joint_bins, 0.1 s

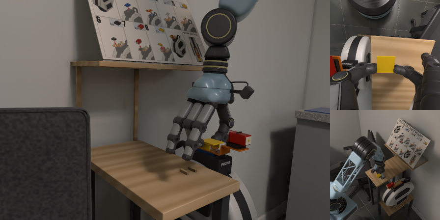R joints 28 32 33 124 -28 30 -53, 587 10 884, 1 6 -100, 21 98 6, 35, tips 0 -29 158, 30 101 174, 0 29 159, -30 95 176. Torso joints 488. Base. Camera 307 559 1059, 60 -79 -15, -79 -61 3

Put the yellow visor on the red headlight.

133 125 128 130 128 128 126 34 128 128 128 128 128 128 128 128 128 128 128 128 128 128 128 128
